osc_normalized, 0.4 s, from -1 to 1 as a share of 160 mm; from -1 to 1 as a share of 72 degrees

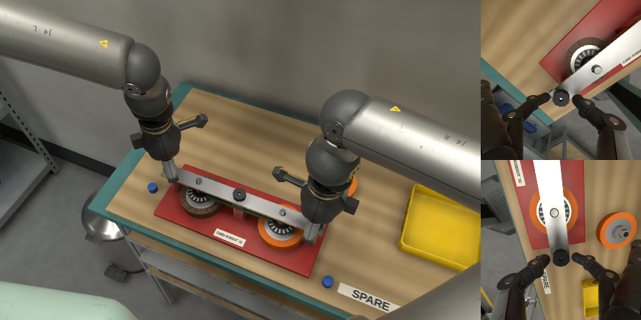R 453 -294 124, 8 -2 -100, 95 -31 8, 34, tips 0 -27 145, 23 102 130, 0 25 147, -23 102 130. L 541 24 125, 6 4 -100, -88 -47 -7, 35, tips 0 27 145, 23 -103 129, 0 -25 147, -23 -102 129. Base. Camera 80 -229 838, 57 12 -82, 16 -99 -4

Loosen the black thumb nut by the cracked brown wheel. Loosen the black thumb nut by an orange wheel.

[-0.002, -0.002, 0.000, 0.000, 0.000, 0.000, 0.66, 0.000, 0.045, -0.001, 0.000, 0.000, 0.000, 0.000, -0.041, 0.000, 0.000, 0.000, 0.000, 0.000, 0.000, 0.000, 0.000, 0.000, 0.000, 0.67, 0.000, -0.046, 0.000, 0.000, 0.000, 0.000, 0.000, 0.042, 0.000, 0.000, 0.000, 0.000, 0.000, 0.000, 0.000]
